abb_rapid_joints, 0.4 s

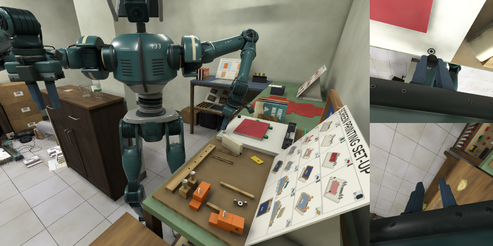R joints 95 63 -75 122 -78 105 -120, 367 -254 293, 1 0 -100, -1 100 0, 29. L joints 49 114 -95 138 -95 54 69, 132 376 69, -17 -20 -96, 76 -65 1, 18. Torso joints 473. Base. Camera 885 87 450, -90 10 -42, 12 99 -1
T_ROB_R: MoveAbsJ [95.5,63.0,-75.4,121.7,-77.8,104.7,-119.8], vmax, fine, tool0;
T_ROB_R: g_MoveTo 29.3;
T_ROB_L: MoveAbsJ [49.3,114.3,-95.2,137.8,-94.8,53.6,68.8], vmax, fine, tool0;
T_ROB_L: g_MoveTo 18.3;
Set_torso [473.5];
Set_base [0.0,0.0,0.0];

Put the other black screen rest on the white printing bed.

T_ROB_L: MoveAbsJ [47.9,111.4,-97.7,135.8,-98.1,50.6,70.5], vmax, fine, tool0;
T_ROB_L: g_MoveTo 0.4;
Set_base [-0.1,0.1,0.0];
